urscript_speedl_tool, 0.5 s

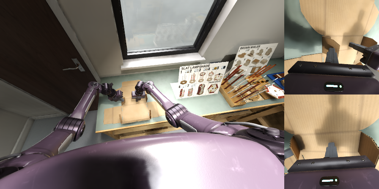R -47 772 415, -17 99 -2, 98 17 14, 0. L -172 736 395, 40 91 6, 90 -41 13, 0. Base. Head -8 58. Camera 788, 0 85 53, 100 0 0

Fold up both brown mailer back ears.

speedl(in_tool([-0.001, 0.000, -0.001, 0.00, 0.00, 0.00]), a=5) # right
rq_move(255) # right
speedl(in_tool([-0.001, 0.008, 0.071, 0.16, -0.02, 0.01]), a=5) # left
rq_move(255) # left
set_base([0.000, 0.000, 0.000])
set_head([0.00, 0.00])
